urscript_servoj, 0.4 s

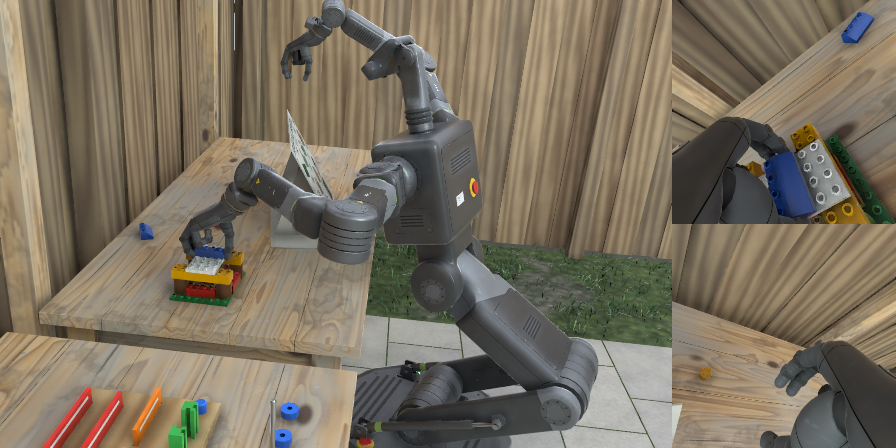R joints 145 43 -94 78 92 -88 35, 601 -261 352, 0 0 -100, 100 0 0, 44, tips 15 17 124, 24 76 125, 6 76 126, -10 40 66, -22 40 59. L joints 92 107 -72 135 67 -66 56, 394 435 78, 2 -3 -100, -93 -37 -1, 58, tips 15 -9 124, 23 -81 125, 6 -81 124, -10 -43 56, -22 -42 50. Torso joints 119. Base. Camera -454 1518 724, 41 -83 -38, -88 -47 6
servoj([2.5280, 0.7516, -1.6363, 1.3595, 1.6057, -1.5368, 0.6127]) # right
rq_move(137) # right
set_thumb([0.015, 0.017, 0.124]) # right
set_index([0.024, 0.076, 0.125]) # right
set_middle([0.006, 0.076, 0.126]) # right
set_ring([-0.010, 0.040, 0.066]) # right
set_little([-0.022, 0.040, 0.059]) # right
servoj([1.6049, 1.8747, -1.2505, 2.3524, 1.1740, -1.1544, 0.9812]) # left
rq_move(102) # left
set_thumb([0.015, -0.009, 0.124]) # left
set_index([0.023, -0.081, 0.125]) # left
set_middle([0.006, -0.081, 0.124]) # left
set_ring([-0.010, -0.043, 0.056]) # left
set_little([-0.022, -0.042, 0.050]) # left
set_torso([0.119])
set_base([0.000, 0.000, 0.0000])

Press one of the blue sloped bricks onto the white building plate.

servoj([2.5301, 0.7523, -1.6355, 1.3606, 1.6061, -1.5383, 0.6130]) # right
rq_move(139) # right
set_little([-0.021, 0.039, 0.059]) # right
servoj([1.6142, 1.8722, -1.2171, 2.3503, 1.2122, -1.1894, 0.9651]) # left
rq_move(89) # left
set_thumb([0.015, -0.006, 0.124]) # left
set_index([0.023, -0.084, 0.125]) # left
set_middle([0.006, -0.084, 0.124]) # left
set_little([-0.021, -0.041, 0.051]) # left
set_base([0.000, 0.000, 0.0002])
